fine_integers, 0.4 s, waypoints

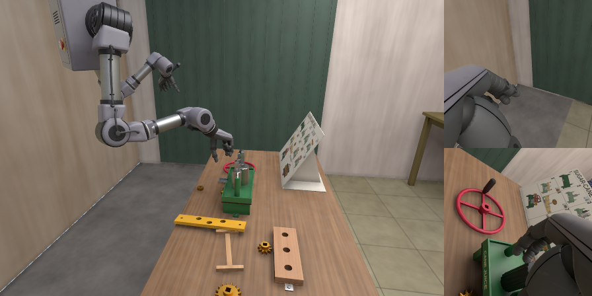R 401 -318 979, 6 -14 -99, 98 21 3, 63, tips 15 8 124, 24 86 125, 5 86 126, -11 40 66, -27 37 59. L 526 368 1172, 49 11 -86, 6 -99 -9, 96, tips 15 12 123, 26 -105 124, 5 -106 125, -16 -106 122, -40 -102 103. Base. Camera -233 -1179 1429, 55 75 -36, 81 -59 0
40070,-31846,97871,18921,23339,-976,6287,1453,801,12422,2403,8575,12539,500,8600,12557,-1128,3972,6585,-2700,3742,5943,52642,36811,117214,-29370,-534,-7819,9600,1502,1198,12309,2592,-10543,12443,500,-10620,12530,-1612,-10640,12166,-3973,-10204,10317,0,0,0

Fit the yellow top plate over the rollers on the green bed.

39882,-31932,97854,18920,23346,-977,6321,1461,773,12420,2429,8591,12539,500,8618,12560,-1138,3963,6584,-2724,3736,5952,52508,36728,117131,-29367,-538,-7817,9600,1500,1194,12310,2592,-10540,12445,500,-10616,12531,-1612,-10641,12165,-3972,-10202,10319,-7567,-7145,-32
